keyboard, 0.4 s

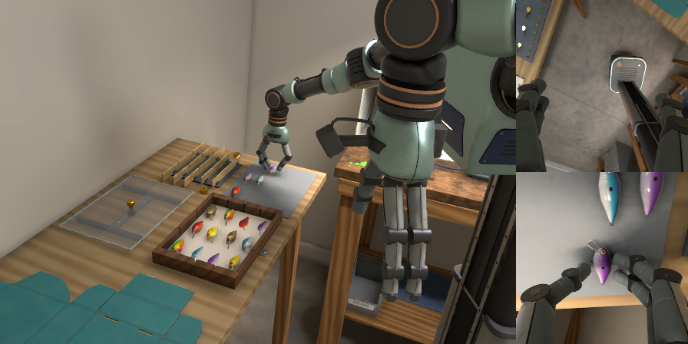R 100 737 1467, 0 100 0, -92 0 39, 26, tips 0 -22 145, 12 21 147, -12 21 147. L 150 303 440, 0 100 0, -9 0 100, 126, tips 0 75 145, 12 -74 147, -12 -74 147. Base. Camera 763, 3 46 89, 100 -7 0

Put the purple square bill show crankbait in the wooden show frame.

R> f7
